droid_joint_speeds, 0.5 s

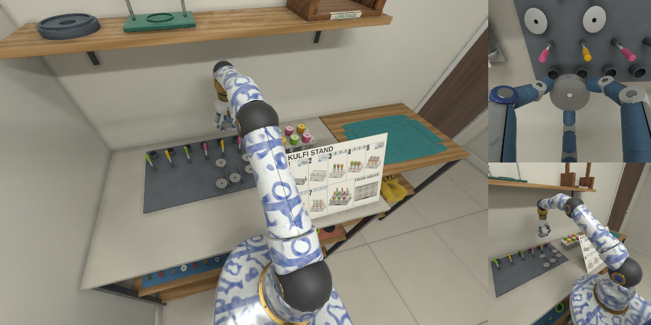R joints -5 52 -1 50 0 69 -57, 710 44 198, 15 0 -99, 49 87 7, 47, tips 0 -31 146, 27 16 146, -28 16 147. Torso joints 594. Base. Head -14 50. Camera 15 134 764, 62 -15 -77, -23 -97 0

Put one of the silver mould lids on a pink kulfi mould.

[0.00, 0.00, 0.00, 0.00, 0.00, 0.00, 0.00, 0.77, 0.000, 0.000, 0.000, 0.000, 0.000, 0.000, 0.000, 0.000, 0.000, 0.000, -0.002, -0.264, -0.001, 0.00, 0.00]
